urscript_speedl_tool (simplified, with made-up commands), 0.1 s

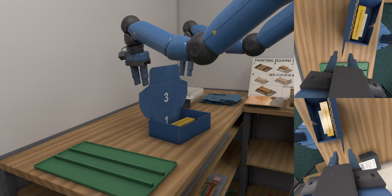R 188 150 1233, -13 98 -15, -74 0 67, 33. L -27 150 995, 13 98 15, 74 0 -67, 35. Base. Camera 394, -1 21 98, 100 3 0

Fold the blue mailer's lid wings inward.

right: speedl(in_tool([0.002, 0.001, 0.113, 0.10, 0.01, -0.01]), a=5)
right: rq_move(165)
left: speedl(in_tool([-0.001, 0.002, 0.109, -0.04, -0.01, 0.04]), a=5)
left: rq_move(169)
set_base([0.000, 0.000, 0.00])
